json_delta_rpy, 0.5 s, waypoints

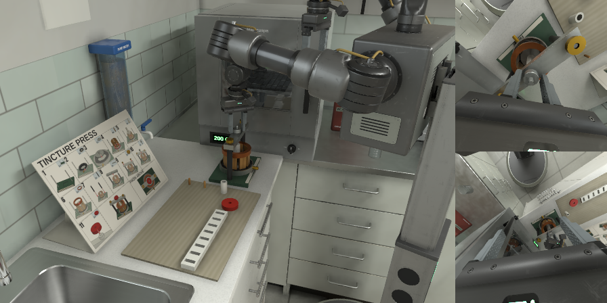R 316 -21 1386, 0 0 -100, 0 100 0, 110. L 553 58 1092, 0 0 -100, 55 83 0, 37. Base. Camera -175 1093 1650, 53 -71 -46, -80 -60 0

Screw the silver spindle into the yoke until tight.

{"right": {"position": {"x": 0.0, "y": 0.0, "z": 0.2}}, "left": {"position": {"x": -0.6, "y": -0.2, "z": 0.0}, "rotation": {"roll": -0.2, "pitch": 0.0, "yaw": 31.0}}, "base": {"forward": 0.0, "left": 0.0, "turn_left": 0.1}}
